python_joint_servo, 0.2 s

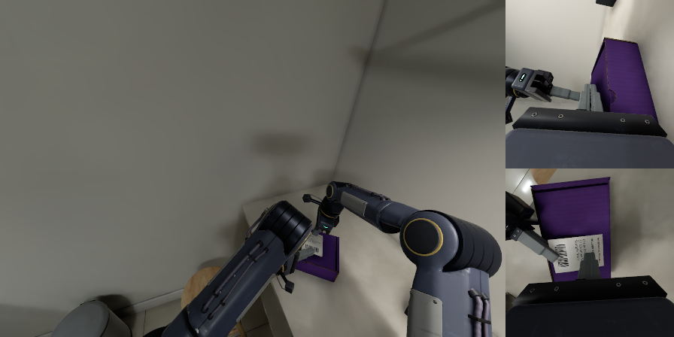R joints -13 56 0 67 -12 60 -69, 588 -50 123, 0 17 -99, 100 -2 -1, 0. L joints -36 76 -35 115 -27 -91 -73, 510 -40 99, 65 -75 -10, -10 5 -99, 0. Torso joints 529. Base. Camera 57 29 761, 78 27 -57, 33 -95 0
right.servo_j([-0.236, 0.970, 0.009, 1.175, -0.211, 1.049, -1.199])
right.gripper.move(0.000)
left.servo_j([-0.620, 1.327, -0.618, 2.010, -0.480, -1.591, -1.279])
left.gripper.move(0.000)
torso.move(0.529)
base.move(0.000, 0.000, 0.000)

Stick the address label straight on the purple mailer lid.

right.servo_j([-0.220, 1.012, 0.007, 1.190, -0.217, 0.988, -1.201])
left.servo_j([-0.610, 1.353, -0.608, 2.005, -0.471, -1.608, -1.294])
